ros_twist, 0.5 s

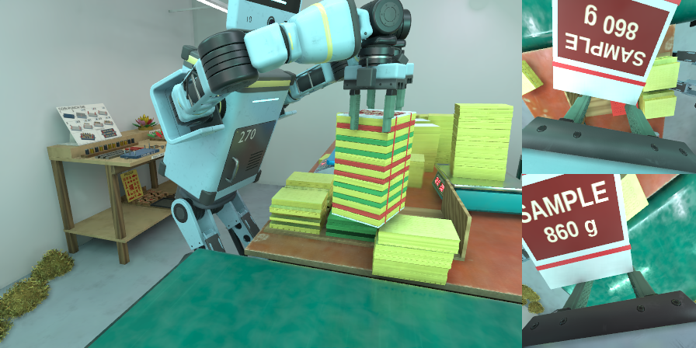R 545 -240 371, 0 -4 -100, 98 -20 1, 60. L 537 -55 380, 0 3 -100, -98 20 1, 60. Base. Camera 707 -954 464, -50 82 -27, 86 51 -2

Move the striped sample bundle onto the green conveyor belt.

right_twist: {linear: {x: 0.000, y: 0.000, z: 0.000}, angular: {x: 0.00, y: 0.00, z: 0.00}}
right_gripper: {position: 0.060}
left_twist: {linear: {x: 0.000, y: 0.000, z: 0.000}, angular: {x: 0.00, y: 0.00, z: 0.00}}
left_gripper: {position: 0.060}
cmd_vel: {linear: {x: -0.009, y: -0.018}, angular: {z: -0.094}}
